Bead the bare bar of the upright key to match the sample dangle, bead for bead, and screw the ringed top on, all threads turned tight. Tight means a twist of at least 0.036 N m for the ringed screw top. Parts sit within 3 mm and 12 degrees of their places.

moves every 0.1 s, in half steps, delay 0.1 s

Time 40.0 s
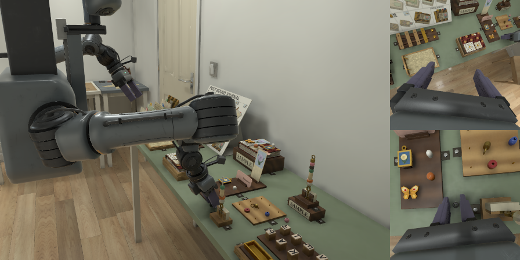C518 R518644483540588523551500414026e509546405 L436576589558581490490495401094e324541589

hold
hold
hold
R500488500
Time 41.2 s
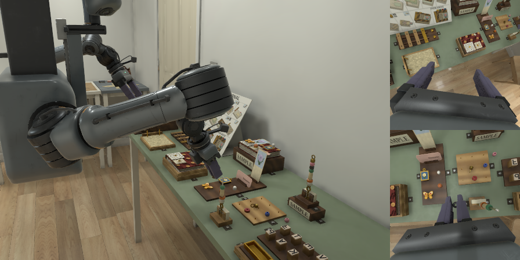C518 R519610478541588523548500412014e502528393 L436576589558581490490495401094e324541589

R521448425500504500500
R518472428
R515490450
R509500473
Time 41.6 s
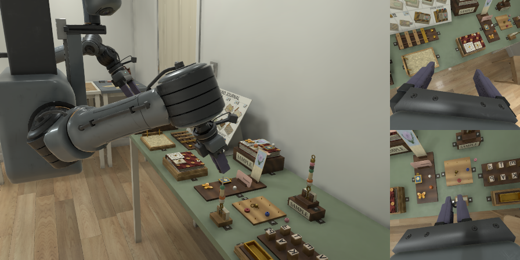C518 R523603463541588522546501411014e496529377 L436576589558581490490495401094e324541589

R505502489
hold
R500500500
hold
R500502502
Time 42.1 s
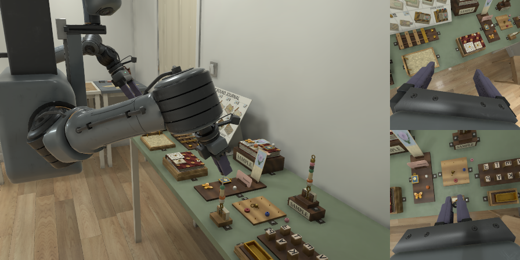C518 R524603462541588522546500411014e496529375 L436576589558581490490495401094e324541589

R500504500
R500506500
R500508500
R500518500
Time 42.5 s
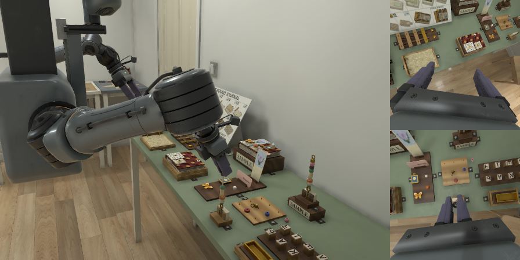C518 R524604462541588522546500411014e496530375 L436576589558581490490495401094e324541589

R500532500
R498534500
R498528500
R500518500
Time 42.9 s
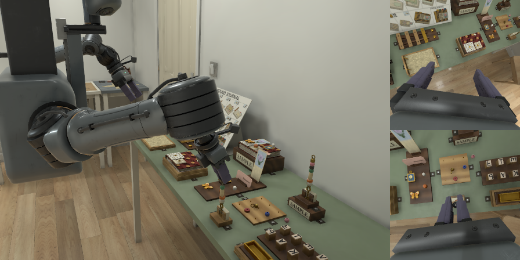C518 R524611462541588522546500411014e497533376 L436576589558581490490495401094e324541589

hold
hold
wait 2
R500500500498500500510
hold
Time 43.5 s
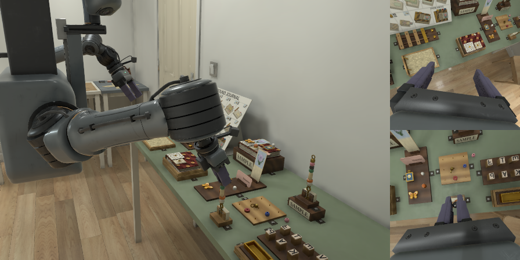C518 R524612462541588522546500411014e498534376 L436576589558581490490495401094e324541589

hold
hold
hold
hold
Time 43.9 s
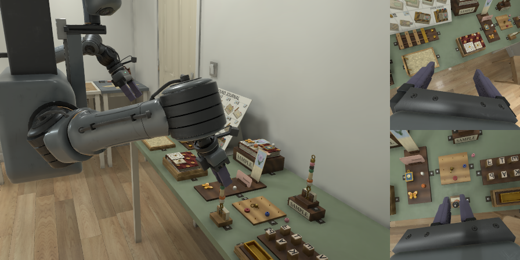C518 R524612462542588521546500411024e498533377 L436576589558581490490495401094e324541589

R504486501500502500500e496488499
R513478499500504500500e494484500
R535490499500508500503e499492504
R560508499500512500500
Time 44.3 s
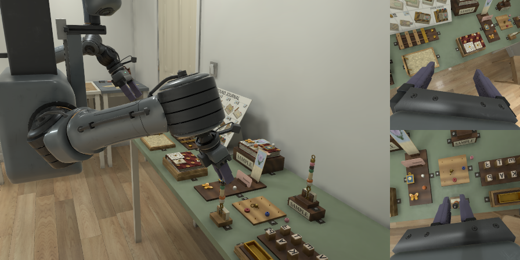C518 R527609462542588520543500410024e497531377 L436576589558581490490495401094e324541589

R579522499500518500500
R587528497500520500500
R590532496500520500500
R590534496500520498500
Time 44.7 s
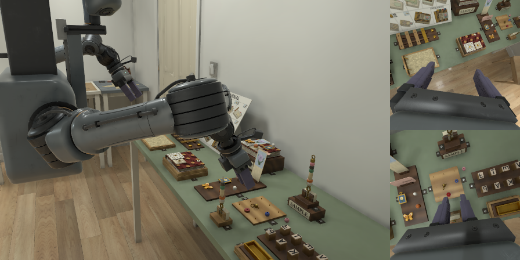C518 R546615461544589513530500405027e501535383 L436576589558581490490495401094e324541589

R589534498500520498500
R589536498500520498500e518516544
R587542497502522499500e519518548
R579548497501520496500
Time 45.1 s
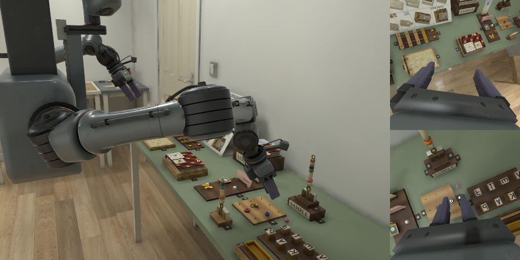C518 R563622461546588508516500401027e504538389 L436576589558581490490495401094e324541589

R558548498501516496500
R535544500500512498500
R516526500
hold
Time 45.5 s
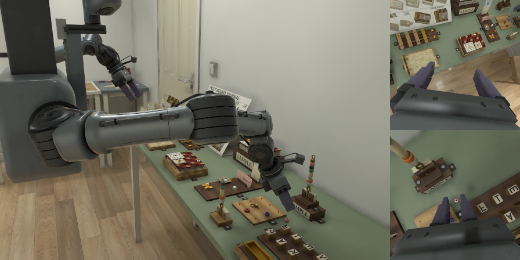C518 R575632461548588503505500400027e507544398 L436576589558581490490495401094e324541589

hold
hold
R506526501
R510552502
